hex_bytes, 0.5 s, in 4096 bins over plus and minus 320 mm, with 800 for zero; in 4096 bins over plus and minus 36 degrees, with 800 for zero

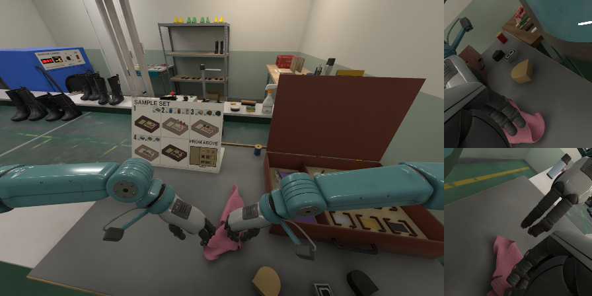R 52 448 179, 0 100 0, -99 0 15, 1, tips 15 41 123, 21 58 124, 4 57 125. L -76 422 167, 0 100 0, -99 0 14, 41, tips 15 -19 124, 21 -75 126, 4 -75 125. Base. Head 0 37. Camera 489, 0 60 80, 100 0 0

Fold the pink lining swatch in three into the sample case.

7B78137F6800800800FFF8008008008008008008008008008267F18068018007D5910800800800800800800800800800800800800800800
